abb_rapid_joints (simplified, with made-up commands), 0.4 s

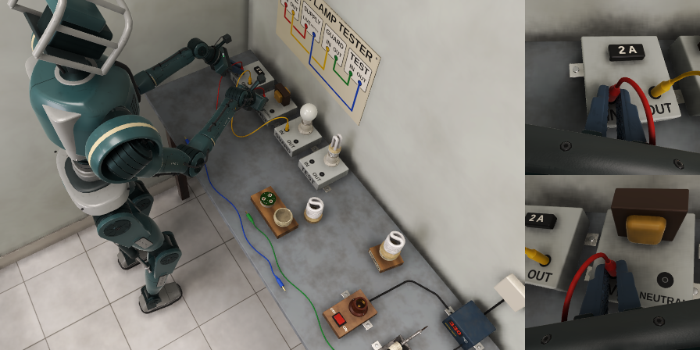R joints 32 -13 -29 59 -4 -47 13, 622 59 61, 67 27 -69, 37 -93 -1, 11. L joints 20 1 6 79 18 -56 -28, 620 225 62, 71 -21 -68, -29 -96 -1, 11. Torso joints 481. Base. Camera -60 -966 1459, 31 44 -84, 86 -52 4
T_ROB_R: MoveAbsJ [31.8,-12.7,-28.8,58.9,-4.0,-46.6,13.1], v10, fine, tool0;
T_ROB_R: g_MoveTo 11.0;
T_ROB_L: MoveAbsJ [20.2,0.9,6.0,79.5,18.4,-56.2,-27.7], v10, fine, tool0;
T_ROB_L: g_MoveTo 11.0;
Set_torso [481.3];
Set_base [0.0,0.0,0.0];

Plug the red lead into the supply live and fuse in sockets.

T_ROB_R: MoveAbsJ [31.7,-12.7,-28.9,59.3,-4.4,-46.5,13.3], v10, fine, tool0;
T_ROB_R: g_MoveTo 32.0;
T_ROB_L: MoveAbsJ [20.3,1.0,5.9,79.3,18.5,-56.1,-27.7], v10, fine, tool0;
T_ROB_L: g_MoveTo 32.0;
Set_base [0.0,0.1,0.0];
